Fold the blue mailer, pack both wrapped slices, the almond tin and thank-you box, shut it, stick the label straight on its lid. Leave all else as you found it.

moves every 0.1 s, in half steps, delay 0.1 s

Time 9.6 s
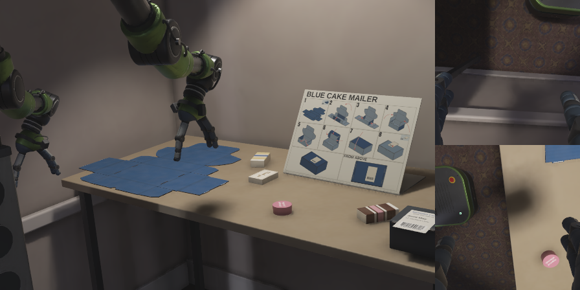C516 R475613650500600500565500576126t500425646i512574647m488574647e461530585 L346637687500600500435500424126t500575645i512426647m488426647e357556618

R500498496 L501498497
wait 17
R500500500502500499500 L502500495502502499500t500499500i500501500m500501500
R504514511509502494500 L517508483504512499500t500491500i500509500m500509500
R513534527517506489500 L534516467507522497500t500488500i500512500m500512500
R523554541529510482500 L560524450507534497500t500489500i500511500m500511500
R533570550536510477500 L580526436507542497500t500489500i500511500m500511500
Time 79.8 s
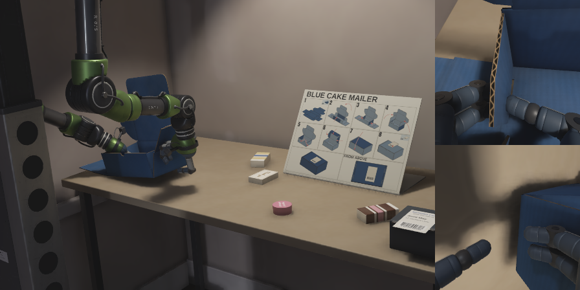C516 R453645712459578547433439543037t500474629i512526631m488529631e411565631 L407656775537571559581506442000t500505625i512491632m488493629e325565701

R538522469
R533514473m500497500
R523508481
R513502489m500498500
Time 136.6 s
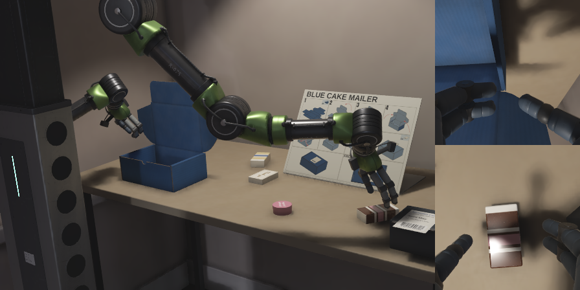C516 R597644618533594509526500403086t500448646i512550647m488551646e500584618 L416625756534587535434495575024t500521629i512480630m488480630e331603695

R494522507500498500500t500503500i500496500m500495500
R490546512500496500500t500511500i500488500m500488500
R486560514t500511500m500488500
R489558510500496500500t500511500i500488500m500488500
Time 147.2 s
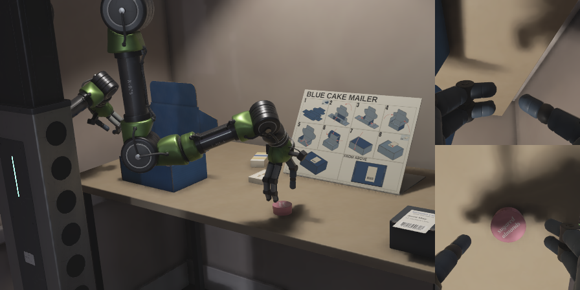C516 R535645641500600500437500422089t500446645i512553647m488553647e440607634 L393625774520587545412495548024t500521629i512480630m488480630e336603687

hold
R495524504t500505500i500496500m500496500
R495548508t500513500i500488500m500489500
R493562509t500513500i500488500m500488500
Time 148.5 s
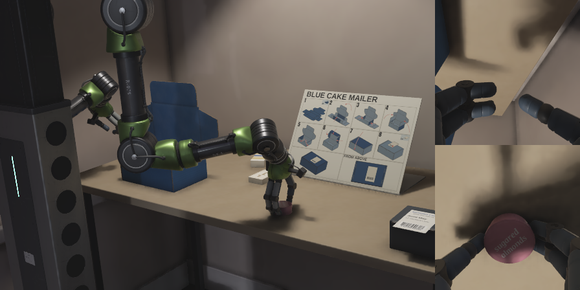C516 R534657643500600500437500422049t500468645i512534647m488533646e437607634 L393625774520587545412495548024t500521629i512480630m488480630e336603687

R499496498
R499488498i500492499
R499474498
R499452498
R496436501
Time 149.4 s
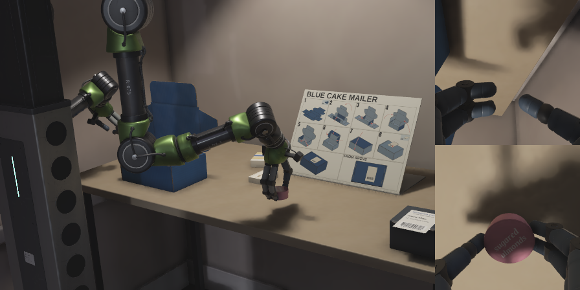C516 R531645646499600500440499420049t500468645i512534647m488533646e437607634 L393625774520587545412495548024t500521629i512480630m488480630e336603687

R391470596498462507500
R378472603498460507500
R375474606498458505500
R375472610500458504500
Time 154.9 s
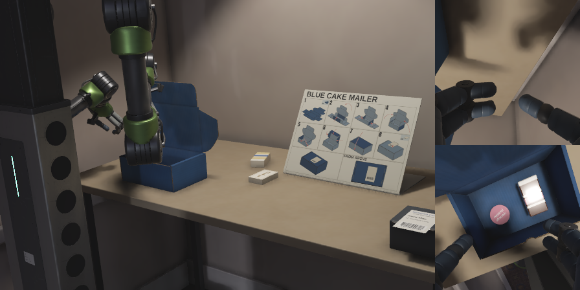C516 R433610733514599510554501416086t500448646i512551647m488551647e440606644 L393625774520587545412495548024t500521629i512480630m488480630e336603687

R551340483525492482500
R564346512529494485500
R575354536529494487500
R588368555528492490500
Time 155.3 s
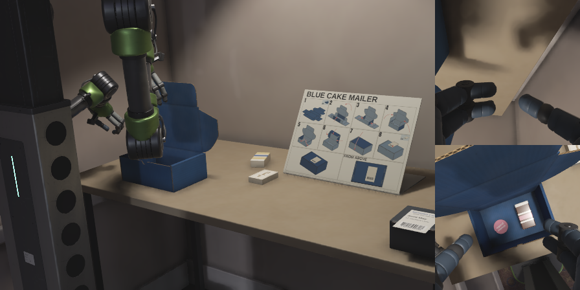C516 R441585732523594525558508419086t500448646i512551647m488551647e440605653 L393625774520587545412495548024t500521629i512480630m488480630e336603687

R599382566524490489500
R616402570519486489500
R628430570511482490500
R634484557500474496500
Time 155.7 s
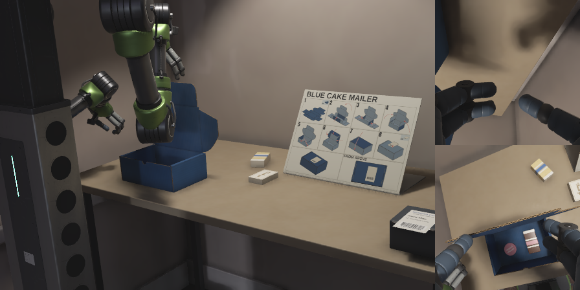C516 R457567743526589538563514424086t500448646i512551647m488551647e446599671 L393625774520587544412495548024t500521629i512480630m488480630e336603687

R632540541489468500500
R615594523483466506500
R598626511479468512500
R580648502478472515500
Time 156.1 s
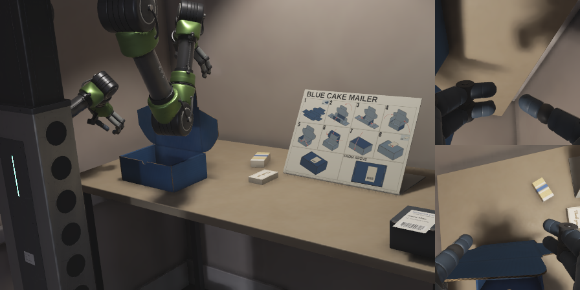C516 R477573750519591537575510435086t500448646i512551647m488551647e459595676 L393625774520587544412495548024t500521629i512480630m488480630e336603687

R571654501478474517500
R570658504482476515500
R574654511484478514500
R583650518486480509500
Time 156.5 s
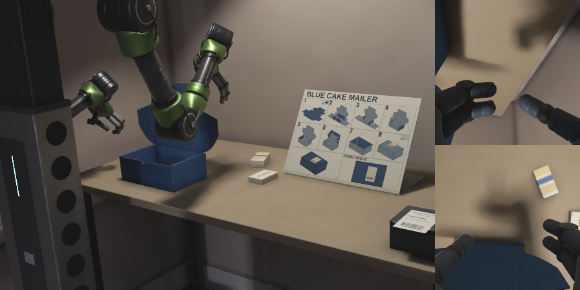C516 R489597751507596528583510445086t500448646i512551647m488551647e462598669 L393625774520587545412495548024t500521629i512480630m488480630e336603687

R593642525489482506500
R603632530492482501500
R611622534492482496500
R612610533493482492500
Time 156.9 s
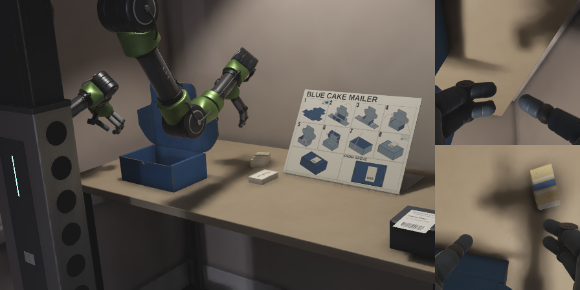C516 R503620755500598522588510453086t500448646i512551647m488551647e467596669 L393625774520587545412495548024t500521629i512480630m488480630e336603687

R609596530494482489500
R599582525494480489500
R585570517496482489500
R566562512496484489500
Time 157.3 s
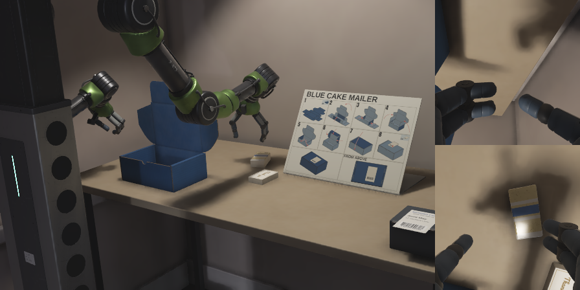C516 R520636760502598518593505463086t500448646i512551647m488551647e477588677 L393625774520587545412495548024t500521629i512480630m488480630e335603687

R546554504497488491500
R529536502
hold
R504506499
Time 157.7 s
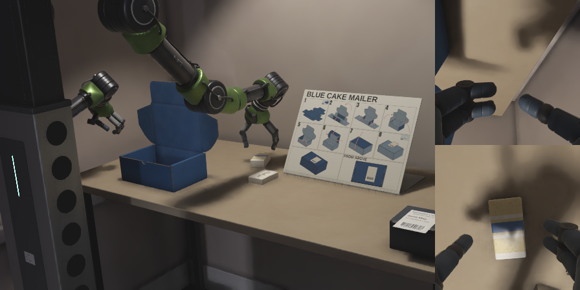C516 R528644761505599516595500469086t500448646i512551647m488551647e484581682 L393625774520587545412495548024t500521629i512480630m488480630e335603687

hold
hold
hold
R496524500t500504500i500496500m500496500
R493546498t500511500i500489500m500488500
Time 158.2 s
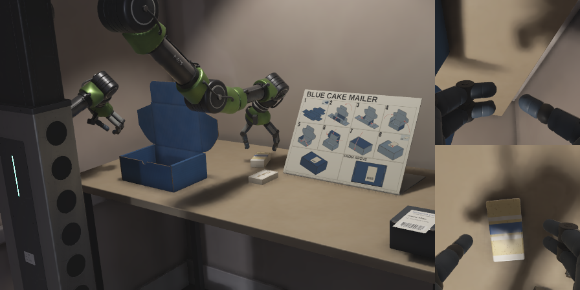C516 R528644761505598516595500469086t500448646i512551647m488551647e484581682 L393625774520587545412495548024t500521629i512480630m488480630e335603687

R490560497t500511500i500489500m500488500
R493558498t500511500i500488500m500488500
R495544498t500512500i500488500m500488500
R497530499t500511500i500488500m500489500
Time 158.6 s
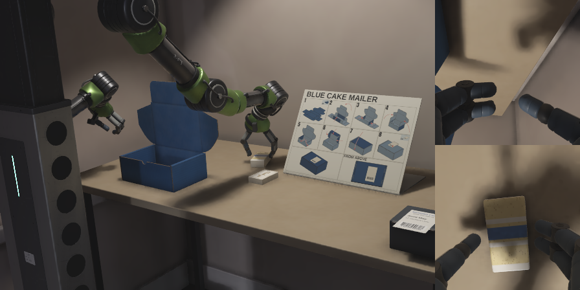C516 R527652761505599516595500469062t500460646i512540647m488539647e484580683 L393625774520587545412495548024t500521629i512480630m488480630e335603687

Rt500504499i500497499m500497499
Rt500505498i500497499m500496499
Rt500508498i500496499m500495499
Ri500495499
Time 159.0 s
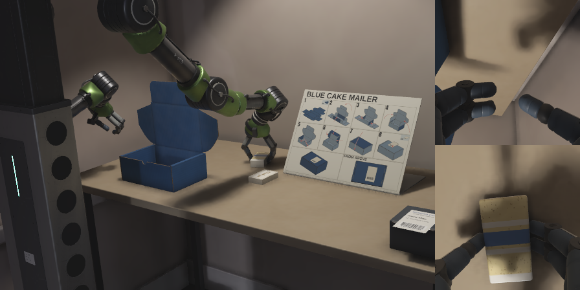C516 R527656761506598517595500469048t500467645i512532646m488532646e485579684 L393625774520587545412495548024t500521629i512480630m488480630e335603687

Rt500508499i500493499m500493499
Rm500492499
R499498496
R499488496t500508499m500493499
R497476497
R497452499
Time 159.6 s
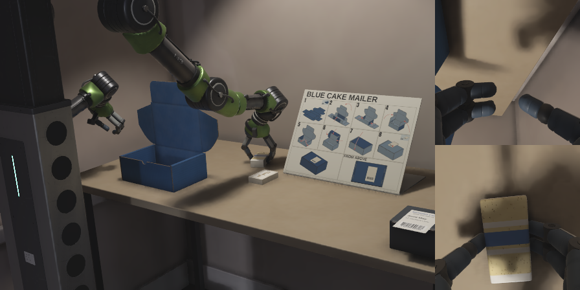C516 R527656761505599516595500469045t500468645i512531646m488531646e485579684 L393625774520587545412495548024t500521629i512480630m488480630e335603687

R497436497
R488434474505502502500
R475446445508506505500
R460464408514510508500
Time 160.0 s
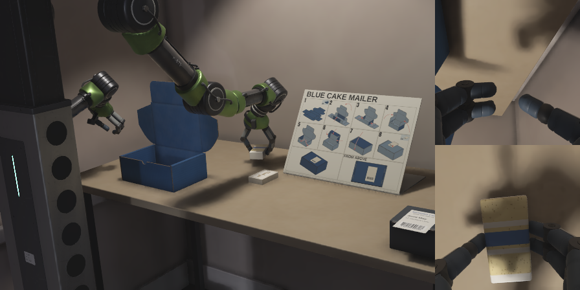C516 R526647760505598517595501468045t500469645i512531646m488531646e483582681 L393625774520587545412495548024t500521629i512480630m488480630e335603687

R445478380516512509500
R433488360516512509500
R429492347516512509500
R433498341512514508500
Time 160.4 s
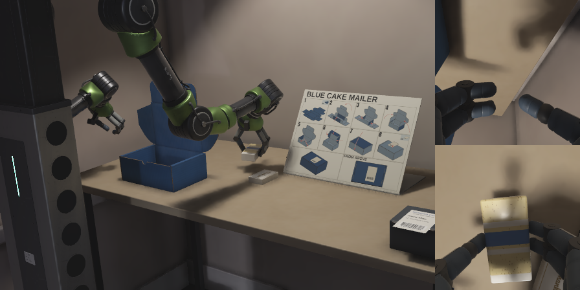C516 R518643742502597525592508463045t500469645i512531646m488531646e472596665 L393625774520587545412495548024t500521629i512480630m488480630e335603687

R440504337510516509500
R442508338505518509500
R436508345500520506500
R414484372499520503500
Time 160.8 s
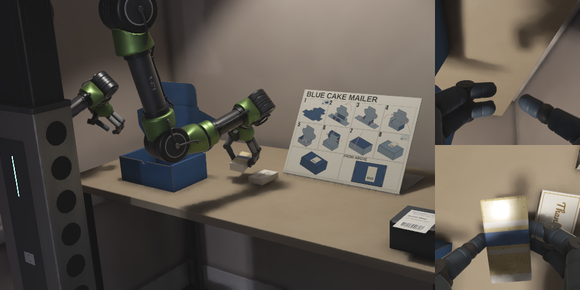C516 R509644716500595531588514455045t500469645i512531646m488531646e456605645 L393625774520587545412495548024t500521629i512480630m488480630e336603687

R389456402497518499500
R372426436498514494500
R363410459497510492500
R361400477497508492500
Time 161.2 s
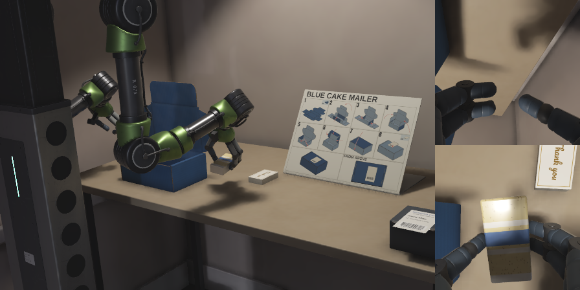C516 R492637701504595530584513447045t500469645i512531646m488531646e436607632 L393625774520587545412495548024t500521629i512480630m488480630e336603687

R361402492496508495500
R366422524492510496500
R374452557487512499500
R394486588484512502500
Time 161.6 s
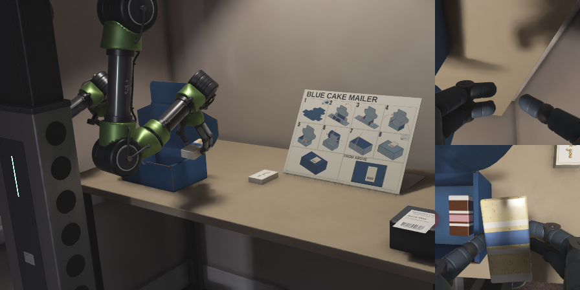C516 R471624701509596526581508442045t500469645i512531646m488531646e425604620 L393625774520587545412495548024t500521629i512480630m488480630e336603687

R414512607484512502500
R431528607485510501500
R442536598489506500500
R453536579494504500500
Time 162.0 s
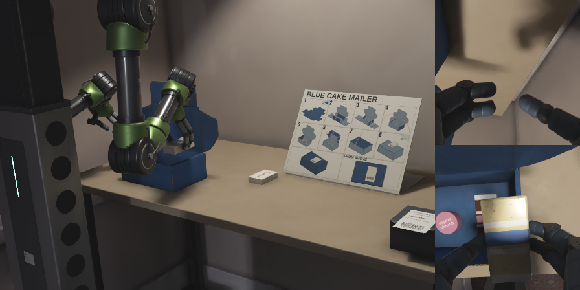C516 R457625716511598516577502437045t500469645i512531646m488531646e435606622 L393625774520587545412495548024t500521629i512480630m488480630e336603687

R464534558496504500500
R476524534
R487514518
hold
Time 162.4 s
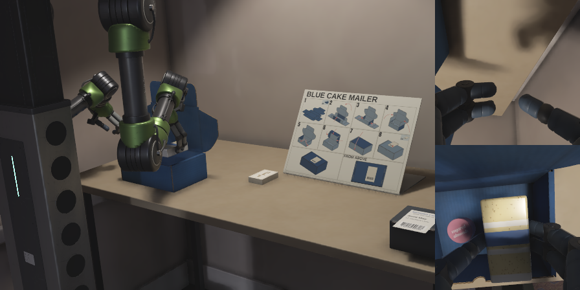C516 R452630725511599513576500435045t500469645i512531646m488531646e439607629 L393625774520587545412495548024t500521629i512480630m488480630e336603687

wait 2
R499498498
R499502498
R499520498
R499540498500498500500
